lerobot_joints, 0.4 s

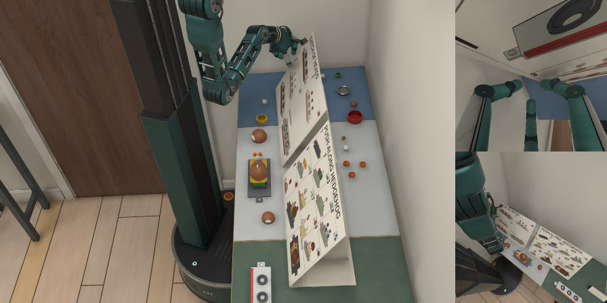R joints -81 -5 112 -20 -49 -150, 178 401 156, 9 35 -93, -50 -79 -35, 37, tips 0 -27 152, 23 13 153, -23 13 153. Torso joints 832. Base. Camera 741 -1125 1417, -35 58 -73, 91 39 -12
{"j1.pos": -80.9, "j2.pos": -4.7, "j3.pos": 111.6, "j4.pos": -20.3, "j5.pos": -49.2, "j6.pos": -150.4, "grip.pos": 25, "thumb_x.pos": 0.0, "thumb_y.pos": -27.0, "thumb_z.pos": 152.3, "index_x.pos": 23.2, "index_y.pos": 13.4, "index_z.pos": 152.7, "middle_x.pos": -22.9, "middle_y.pos": 13.2, "middle_z.pos": 152.7, "t1.pos": 832.4, "forward.pos": 0.0, "left.pos": 0.0, "turn_left.pos": 0.0}

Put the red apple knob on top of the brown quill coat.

{"j1.pos": -83.6, "j2.pos": 0.1, "j3.pos": 106.8, "j4.pos": -22.1, "j5.pos": -54.1, "j6.pos": -149.5, "grip.pos": 16, "thumb_x.pos": 0.0, "thumb_y.pos": -19.5, "thumb_z.pos": 152.3, "index_x.pos": 18.2, "index_y.pos": 10.4, "index_z.pos": 152.7, "middle_x.pos": -17.9, "middle_y.pos": 10.2, "middle_z.pos": 152.7, "t1.pos": 832.4, "forward.pos": -0.1, "left.pos": 0.0, "turn_left.pos": 0.0}
